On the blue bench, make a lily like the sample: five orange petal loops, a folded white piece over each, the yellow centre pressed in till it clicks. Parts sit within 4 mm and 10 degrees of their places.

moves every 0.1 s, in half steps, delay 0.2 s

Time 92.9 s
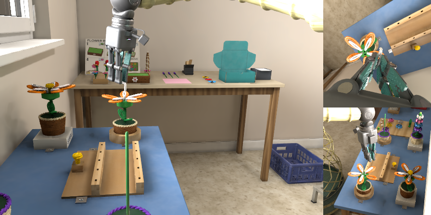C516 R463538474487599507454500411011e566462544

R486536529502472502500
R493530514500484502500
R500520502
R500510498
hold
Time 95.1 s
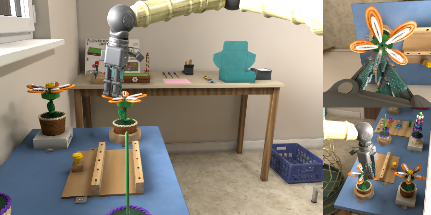C516 R459552484485599503482501402011e566468545

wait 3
R500500498500500500510
R500500498500500500507
hold
hold
R502496500
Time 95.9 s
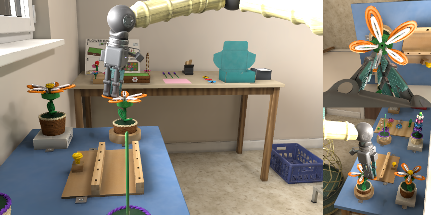C516 R459552484485599503482501402018e566468545

R502492500
R500486494
R497480486
R494474468500500498522
R490474445
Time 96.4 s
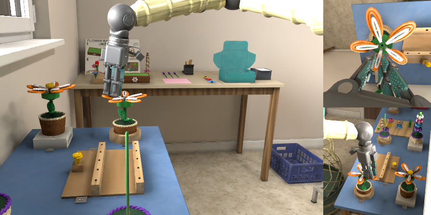C516 R459550483485599503482501402018e566467545

R484480419500500496500e451484462
R477492396498500494500e430492447
R474506384499500492500
R474518380499500492500
R476526380497500492500
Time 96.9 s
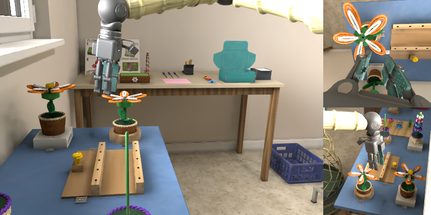C516 R454546460490599503482501402040e550464533

R476536382497500492500
R478550392497500492500
R481560404498500494500
R485564423498500496500
R490564443498500498500
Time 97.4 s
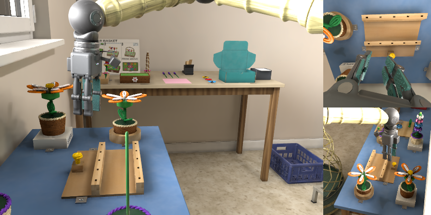C516 R448556433497600501482501402040e530467512

R493554463498500498500
R495544482
R499528492
R502516498
R500506500
